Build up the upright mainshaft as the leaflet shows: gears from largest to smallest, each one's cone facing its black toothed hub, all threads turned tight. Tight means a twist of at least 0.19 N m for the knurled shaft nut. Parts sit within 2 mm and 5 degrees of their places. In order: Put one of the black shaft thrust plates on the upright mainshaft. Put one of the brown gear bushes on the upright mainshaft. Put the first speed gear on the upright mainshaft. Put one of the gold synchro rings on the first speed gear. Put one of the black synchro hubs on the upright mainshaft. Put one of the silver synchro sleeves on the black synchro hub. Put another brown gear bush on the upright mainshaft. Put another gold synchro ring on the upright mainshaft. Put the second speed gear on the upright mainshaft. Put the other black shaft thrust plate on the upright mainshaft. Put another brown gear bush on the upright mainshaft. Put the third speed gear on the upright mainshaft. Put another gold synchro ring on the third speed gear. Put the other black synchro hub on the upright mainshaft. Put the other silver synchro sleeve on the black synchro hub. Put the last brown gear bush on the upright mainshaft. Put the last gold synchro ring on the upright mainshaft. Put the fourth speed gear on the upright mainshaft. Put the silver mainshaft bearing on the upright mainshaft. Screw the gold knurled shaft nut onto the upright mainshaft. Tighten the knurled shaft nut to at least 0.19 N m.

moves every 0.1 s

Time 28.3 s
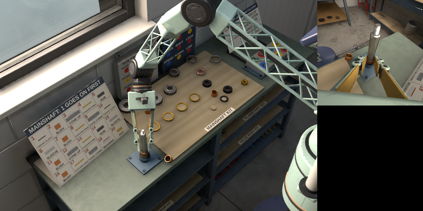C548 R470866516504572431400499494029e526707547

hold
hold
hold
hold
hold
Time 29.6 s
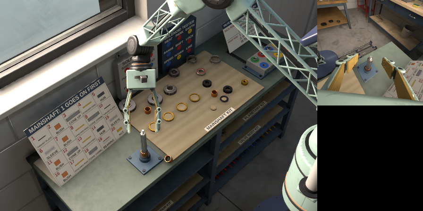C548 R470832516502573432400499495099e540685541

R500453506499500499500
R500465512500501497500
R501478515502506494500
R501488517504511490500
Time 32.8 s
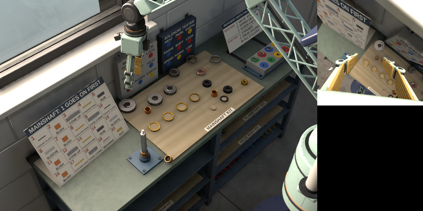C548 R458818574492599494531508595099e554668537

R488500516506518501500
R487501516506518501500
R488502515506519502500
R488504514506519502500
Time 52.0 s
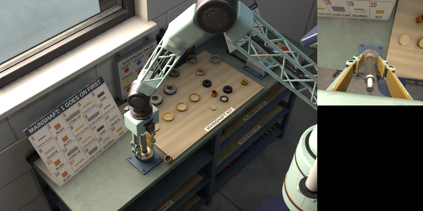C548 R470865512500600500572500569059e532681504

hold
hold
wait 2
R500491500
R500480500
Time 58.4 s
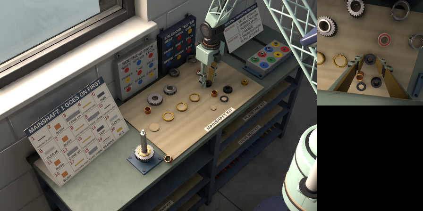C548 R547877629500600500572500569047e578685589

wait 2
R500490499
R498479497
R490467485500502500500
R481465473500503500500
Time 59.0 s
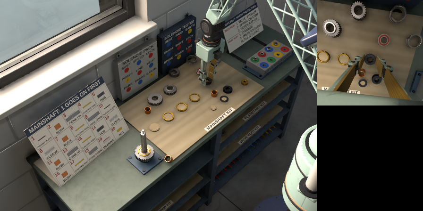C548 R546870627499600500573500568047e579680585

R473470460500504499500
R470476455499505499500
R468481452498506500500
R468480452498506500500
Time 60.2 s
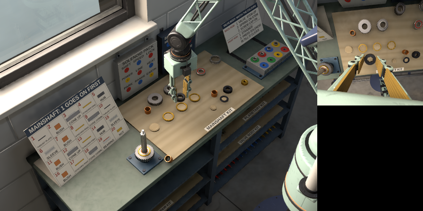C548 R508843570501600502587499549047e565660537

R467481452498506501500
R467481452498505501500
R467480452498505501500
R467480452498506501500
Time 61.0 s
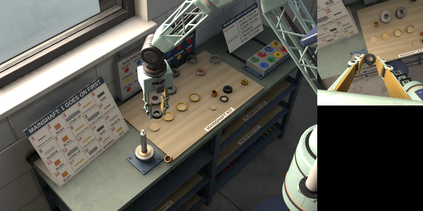C548 R483827530500600502594499534047e561656510

R470491456498505501500
R474497462498504501500
R481502473498503501500
R488504483
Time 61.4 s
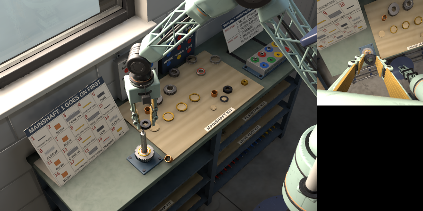C548 R472825515501600501596499528047e556658502

R493503491499501501500
R496503495499501501500
hold
hold
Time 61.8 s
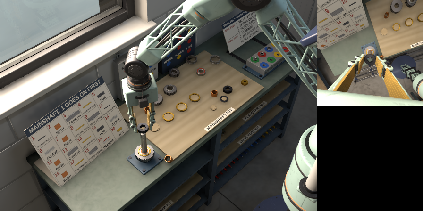C548 R470826512500600500596500527047e555659501

hold
R499509500
R499517500
R499520500
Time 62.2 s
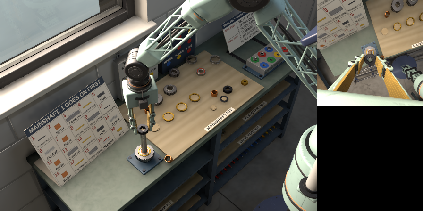C548 R470829512500600500596500527047e553661501

R501515500
R500514500
R500518500
R500529500
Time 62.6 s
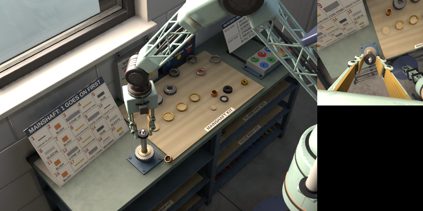C548 R470836512500600500596500527047e549664502

R500539500
R500546500
R500545500
R500538500
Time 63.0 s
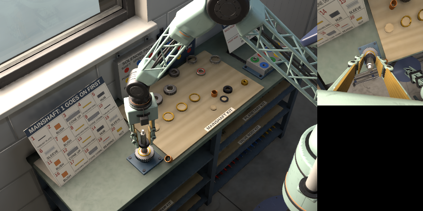C548 R470854512500600500596500527047e539673503

R500529500
R500518500
R500511500
hold
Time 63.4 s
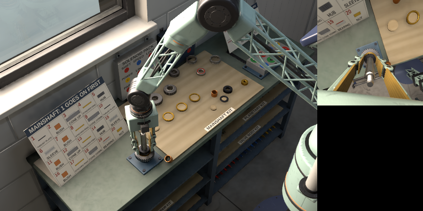C548 R470863512500600500596500527047e534679504

hold
R500501500500500500513
hold
hold
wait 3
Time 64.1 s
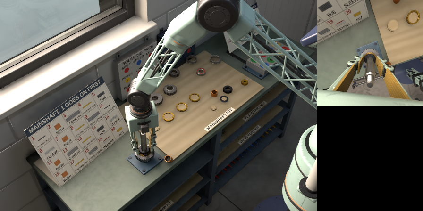C548 R470863512500600500596500527055e534679504

hold
hold
hold
hold
R500489500500500500516
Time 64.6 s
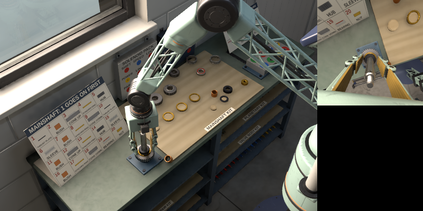C548 R470863512500600500596500527060e534679504

R500476500
R500459499
R500450500
R501443502
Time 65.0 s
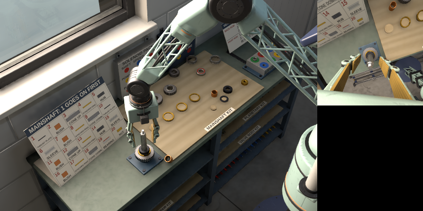C548 R470846512499600500596501527076e542670503

R503443507
R508458523500499500500
R514477541501497500500
R519497553501496500500
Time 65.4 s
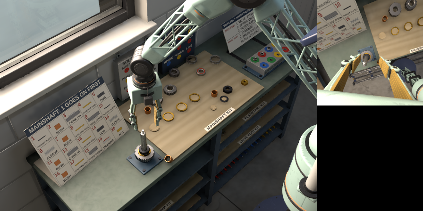C548 R474831523498600501596502529076e554660506

R521507556502496501500
R522512556503495501500
R521513556503495501500
R521513556503495501500
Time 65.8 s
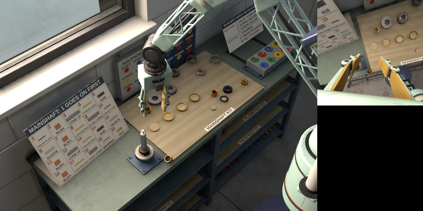C548 R482835546496600502593503536076e557660519

R522513557504496501500
R521512556504496501500
R521512556504495501500
R522513557504495501500
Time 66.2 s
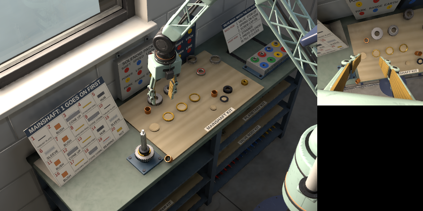C548 R491840569493600504590504543076e560662532

R522512556504495501500
R521512556504496501500
R520512556505496501500
R521512556505496501500
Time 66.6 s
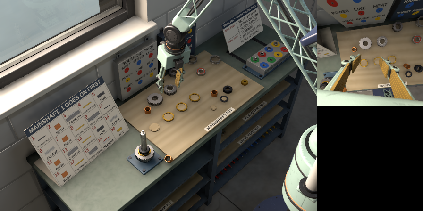C548 R499845591491599507587505549076e564665546

R521512556504495501500
R522513557504495501500
R521513556504496501500
R521512556505496501500
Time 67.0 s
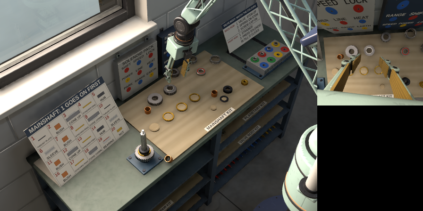C548 R508850614488599510584505554076e568669560

R521512556505496501500
R521512556504495501500
R521512557504495501500
R521512556504496500500
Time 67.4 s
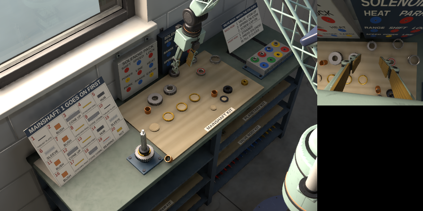C548 R516855637486598512579504561076e574675574

R521513556505496501500
R521513556505496501500
R522512556505496501500
R520513555504496501500
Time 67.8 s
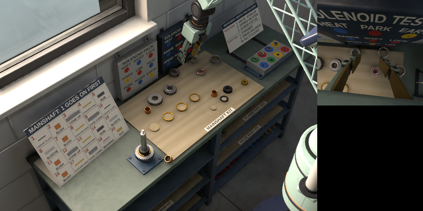C548 R524860660484598515576502566076e580682588

R520515551504496501500
R515517540504497501500
R510516526504498501500
R505513514
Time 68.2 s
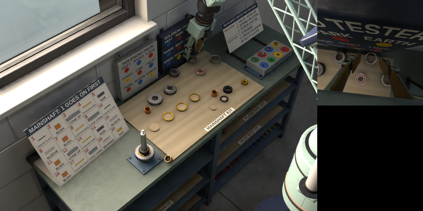C548 R530866675482597517572502569076e584690599

R502510505
R500505501502500500500
R500502500
hold
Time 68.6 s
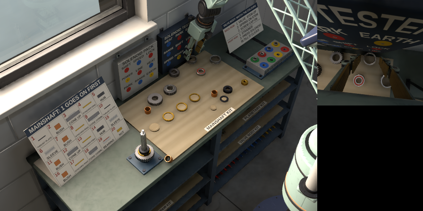C548 R530868675482597518572501569076e584692600

hold
hold
R500507499
R500514499
R500519499
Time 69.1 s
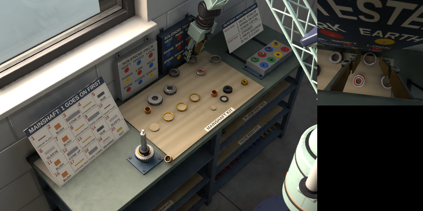C548 R530871675482597519572500569076e583693601

R501518499
R501514499
R500509500
R500504500
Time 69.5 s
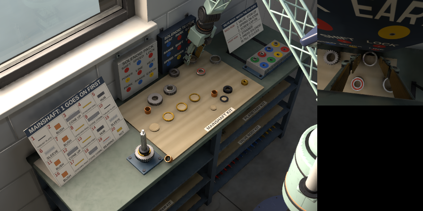C548 R530876675482597519572500569076e582697603

hold
hold
R500500500500499499476
hold
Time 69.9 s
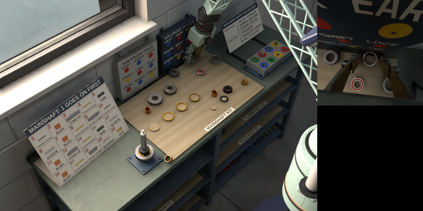C548 R530877675482597519572500569076e582698603

R499500500500500500500
R500500500
hold
hold
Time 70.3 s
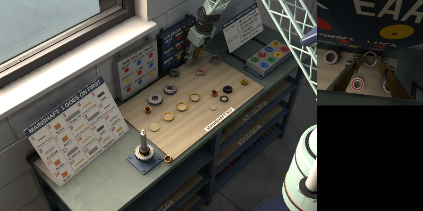C548 R530877675482597519572500569059e581698603

hold
R500500500500500500490
hold
hold
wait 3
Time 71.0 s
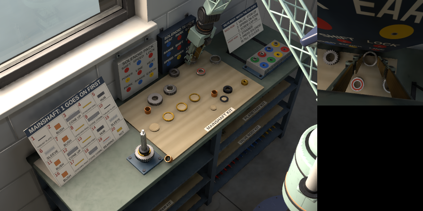C548 R530877675482597519572500569059e581698603

R500490500
R499479496
R497468482500499500500
R494467467500498499500
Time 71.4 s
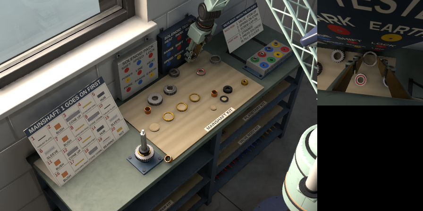C548 R530868670481596519572500570059e583692599

R492473453500497499500
R490480446499497499500
R489485443498497499500
R489485442498497499500
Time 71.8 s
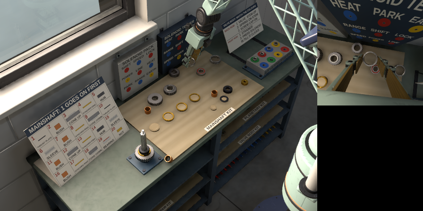C548 R526860649481596520569499572059e580679585

R490485443498496499500
R490485442498496500500
R489485442497496500500
R489484442498496499500
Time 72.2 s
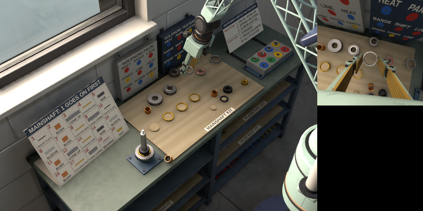C548 R522853625480596518565499576059e578669571

R489485443498496499500
R488484443498497499500
R486485443498497500500
R484484443498496499500
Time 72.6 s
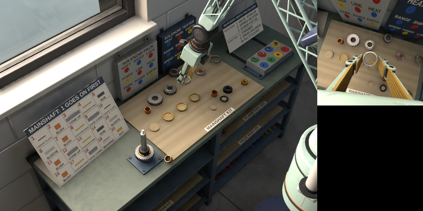C548 R517847602479596517562499579059e576661555

R482484444498496499500
R480484444498496499500
R478485445498496500500
R477486446499496500500
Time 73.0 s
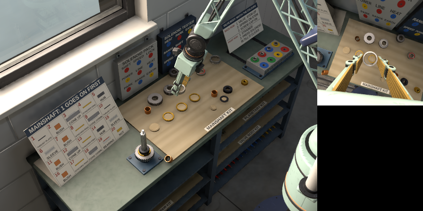C548 R509841580479597516558499582059e574655540

R474485446499497500500
R473485446499497500500
R472485447498496500500
R471485448498496501500
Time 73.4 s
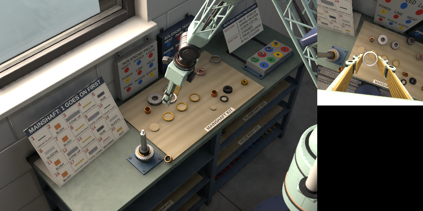C548 R499834559479597515554498584059e572651524

R470486448498496501500
R470486448498496501500
R470486448498496501500
R470485448498496501500
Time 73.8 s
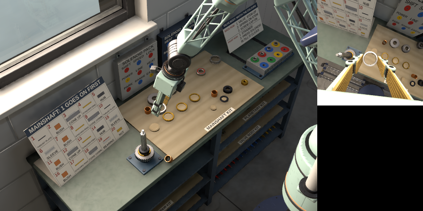C548 R487828538478597514550499587059e571649511

R470487448499496501500
R471489449499496501500
R474494454
R477499462498497501500
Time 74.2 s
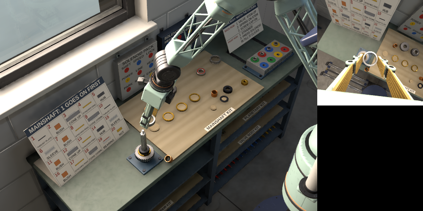C548 R476824518478597514546498589059e568649499

R484503473
R489505483
R494505490
R496503494499499501500
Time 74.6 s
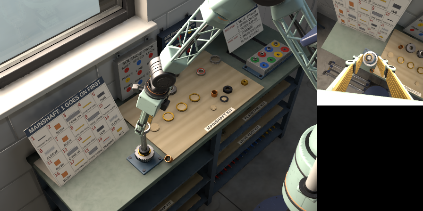C548 R472826511477597512545500589059e565651496

R498501497
hold
hold
hold
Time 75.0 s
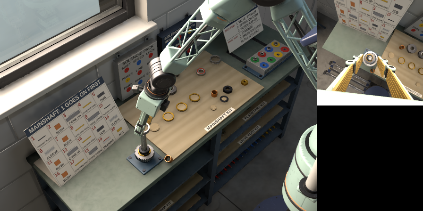C548 R472826511477597511544500590059e564651495

R500509500
R501520500
R500533500
R500539500
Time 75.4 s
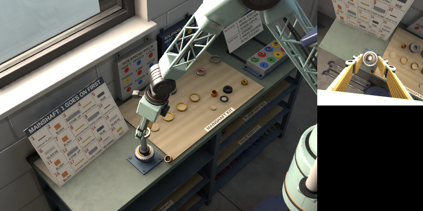C548 R472835511477597511544500590059e559655496

R499543500
R500544500
R501541500
R501537500
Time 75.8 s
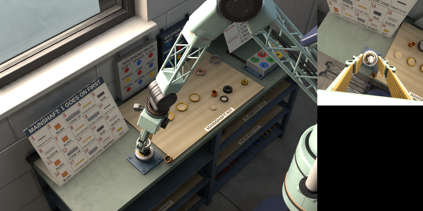C548 R472853511477597511544500590059e547665497

R501527500
R500517500
R500511500
R500511500
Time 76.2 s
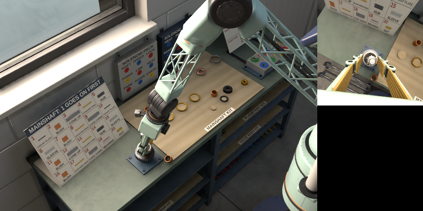C548 R472861511477597511544500590059e541671497

R500510500
R500507500
R500503500
hold
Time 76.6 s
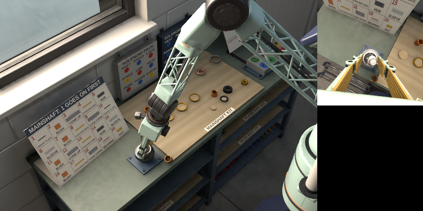C548 R472863511477597512544500590059e539673497

hold
R500502500500500500513
hold
hold
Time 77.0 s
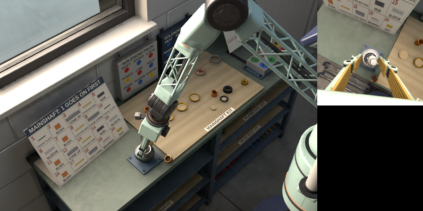C548 R472863511477597512544500590072e538673497

hold
hold
hold
R500489500
R500477500
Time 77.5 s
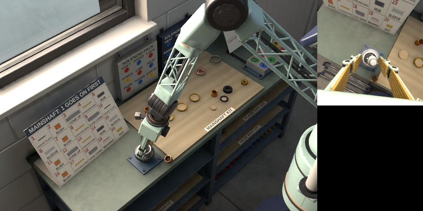C548 R472862511477597512544500590072e539673497

R500463500
R500457500
R500451500
R502448499
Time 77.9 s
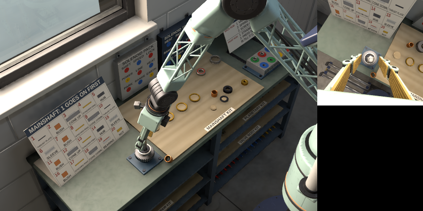C548 R472845511476596512544500590072e551662496

R506460499500497498500
R513478499501493497500
R515500499502488496500
R516512499502484495500
